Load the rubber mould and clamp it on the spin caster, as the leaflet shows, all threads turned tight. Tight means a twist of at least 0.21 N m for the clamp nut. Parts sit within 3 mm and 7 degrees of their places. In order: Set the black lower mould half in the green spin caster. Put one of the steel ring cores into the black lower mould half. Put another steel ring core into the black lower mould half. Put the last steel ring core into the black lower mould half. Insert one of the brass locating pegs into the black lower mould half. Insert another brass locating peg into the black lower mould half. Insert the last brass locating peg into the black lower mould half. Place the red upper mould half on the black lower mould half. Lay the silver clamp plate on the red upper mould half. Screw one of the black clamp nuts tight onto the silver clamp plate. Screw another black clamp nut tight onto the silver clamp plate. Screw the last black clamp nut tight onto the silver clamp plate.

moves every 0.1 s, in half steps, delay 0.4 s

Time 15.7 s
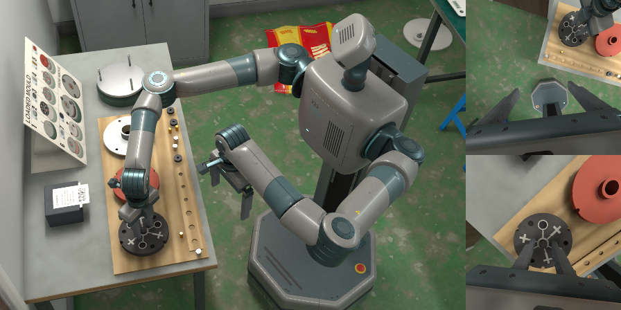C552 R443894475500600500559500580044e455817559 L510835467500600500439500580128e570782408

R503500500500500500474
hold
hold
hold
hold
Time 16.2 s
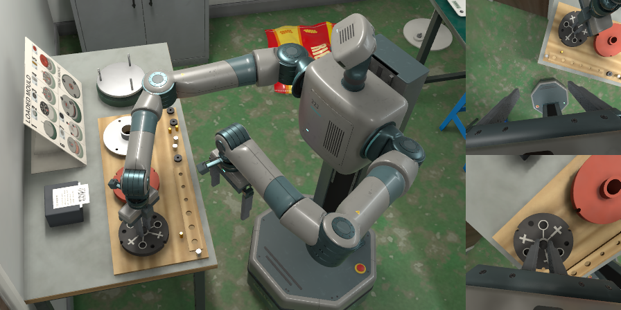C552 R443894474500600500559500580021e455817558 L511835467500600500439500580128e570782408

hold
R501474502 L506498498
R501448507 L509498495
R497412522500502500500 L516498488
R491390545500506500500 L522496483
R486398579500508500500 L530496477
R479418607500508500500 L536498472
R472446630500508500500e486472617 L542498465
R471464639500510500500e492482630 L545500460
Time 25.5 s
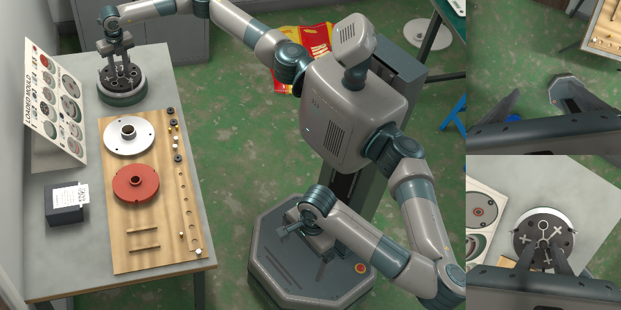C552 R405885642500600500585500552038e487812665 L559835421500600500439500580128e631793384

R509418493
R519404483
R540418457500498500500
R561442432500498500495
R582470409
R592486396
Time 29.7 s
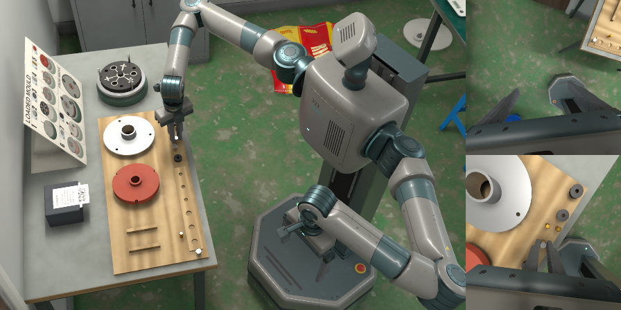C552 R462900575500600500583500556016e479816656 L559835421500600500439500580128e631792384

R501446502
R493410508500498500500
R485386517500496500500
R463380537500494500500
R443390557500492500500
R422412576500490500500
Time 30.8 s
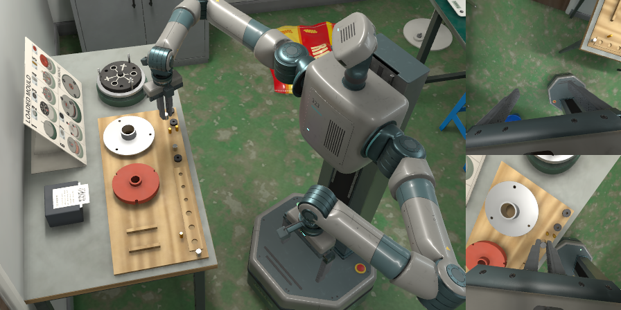C552 R448872587501600499579500562016e485811663 L559835421500600500439500580128e631792384

R393476600501490502500
R393482600502490503500
R391488602502490503500
R393494600502492503500
R396502598504492502500
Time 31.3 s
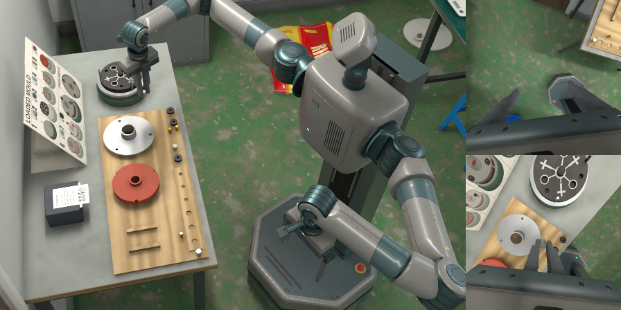C552 R429866604501600499575500566016e488810665 L559835421500600500439500580128e631792384

R403514590504492502500
R425544570502492503500e472502471 Le498500501
R448570548502494503500
R472580526
R490570513
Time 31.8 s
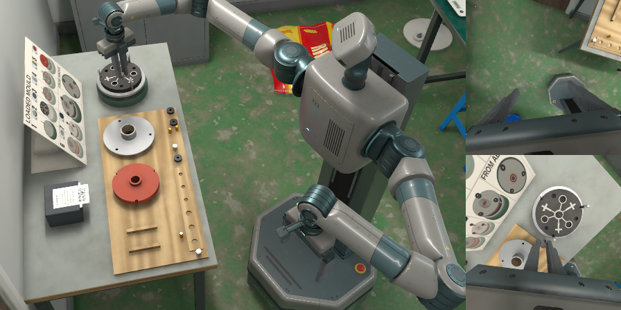C552 R407865624501600499571500570016e483810661 L559835421500600500439500580128e631792384

R498548504
hold
hold
hold
hold
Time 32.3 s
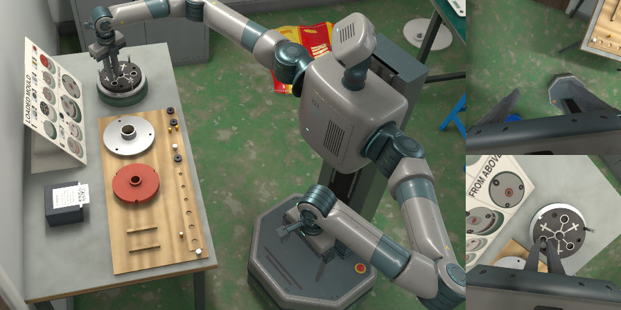C552 R401879630500600500569500572016e481812659 L559835421500600500440500580128e631792384

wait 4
R504500499
R503506500
R503510500
R503514500
R502514499
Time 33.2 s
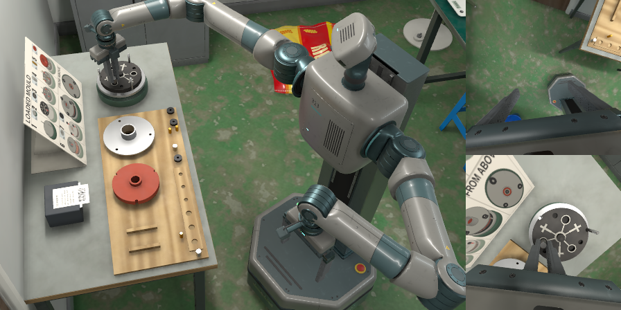C552 R400880630500600500569500572016e481812659 L559835421500600500439500580128e631792384

R503514498
R502512499
hold
hold
R503502500
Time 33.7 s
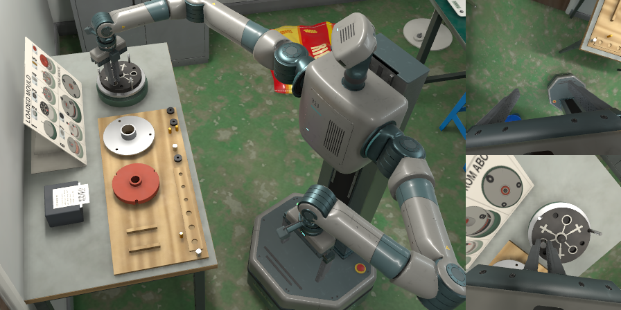C552 R400883630500600500569500572016e481813659 L559835421500600500439500580128e631792384

hold
hold
R503498500
hold
hold
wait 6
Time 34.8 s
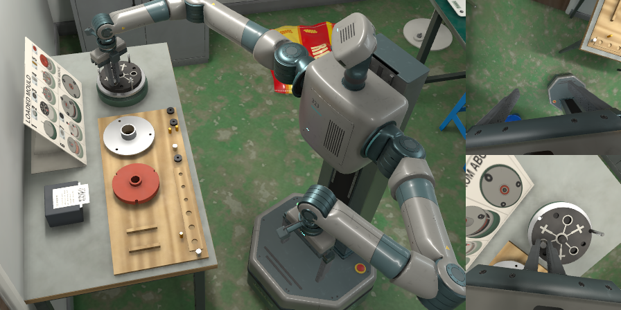C552 R400884630500600500569500572016e481813659 L559835421500600500439500580128e631792384

hold
hold
hold
R503496500500500500510
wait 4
R503478498
R503456498
R509426493
R519408483
R541418458
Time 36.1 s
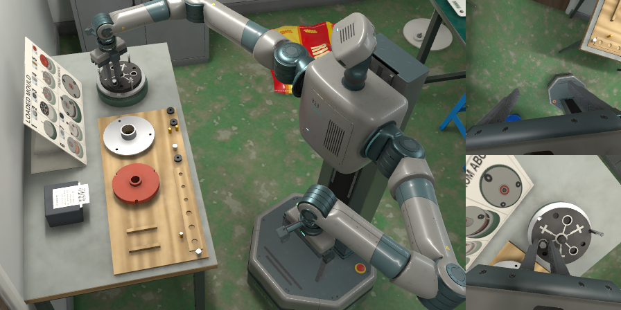C552 R400884630500600500569500572026e481813659 L559835421500600500439500580128e631792384

R564442435500498500507
R584470415
R597486403
R602498396500498500500
R605504394
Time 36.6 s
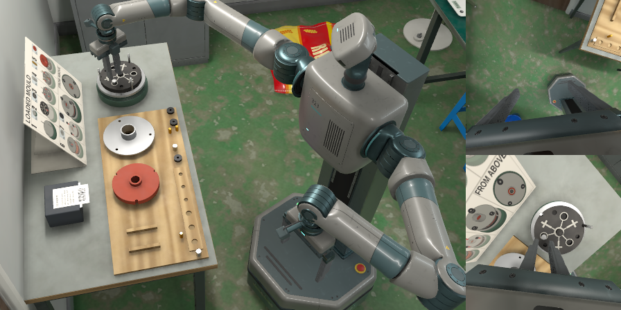C552 R405869625500600500569500572032e483811661 L559835421500600500439500580128e631792384

R605512394499496498500
R606516392
R605522394
R604526392
R602532393499498498500
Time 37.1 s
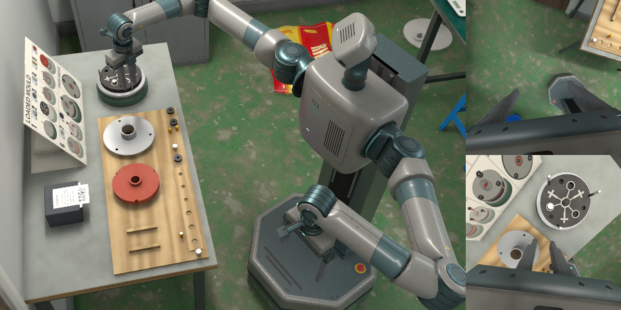C552 R424869605499600501568500573033e486811664 L559835421500600500439500580128e631792384

R603536395
R602540396499496498500e460504458 Le497504500
R600544397
R590558408
R579572422498498497500
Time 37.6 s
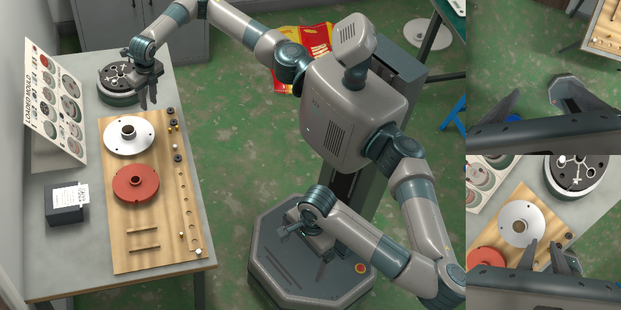C552 R444874584499600501567500574033e482812660 L559835421500600500439500580128e631792384

R557576446
R534568469
R517546487
hold
R504508499
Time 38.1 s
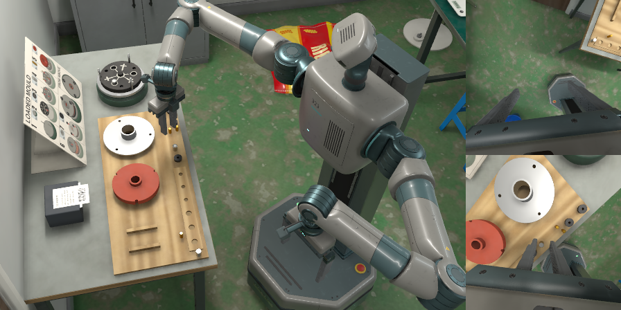C552 R459885568499600501566500575033e474814651 L559835421500600500439500580128e631793384

hold
hold
hold
hold
R500510500
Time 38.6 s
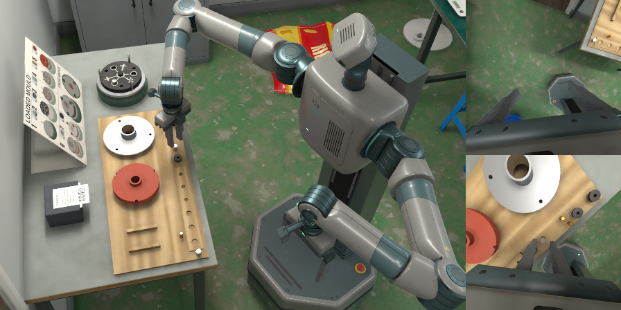C552 R462892565500600500565500576033e473816649 L559835421500600500439500580128e631793384

R498524501
R498536501
R498538501
R500530500
R503518500
R503508500
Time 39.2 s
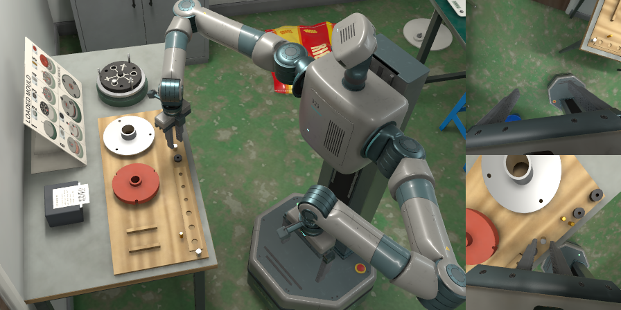C552 R462896565500600500565500576033e473817649 L559835421500600500439500580128e631793384

hold
hold
R503498500500500500467
hold
hold
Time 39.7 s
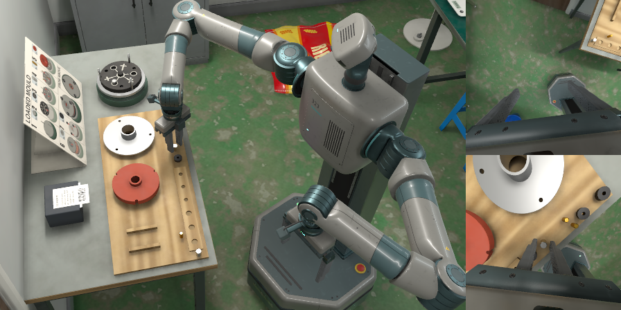C552 R462900565500600500565500576033e473818649 L559835421500600500439500580128e631793384

hold
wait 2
R500474500
R501448502
R496412508
R490390520501498502500
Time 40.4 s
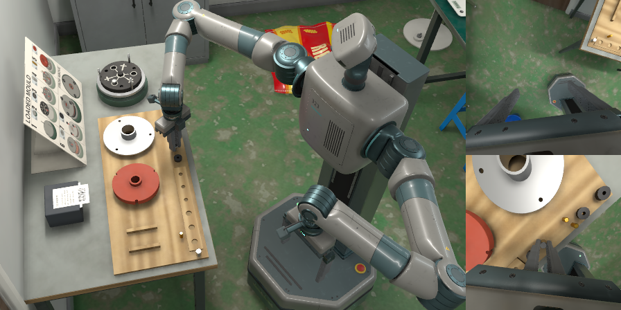C552 R462900565500600500565500576016e473818649 L559835421500600500439500580128e631793384

R479386544500496500500
R464394568
R451414591502496499500
R442432608
R438448616503496500500
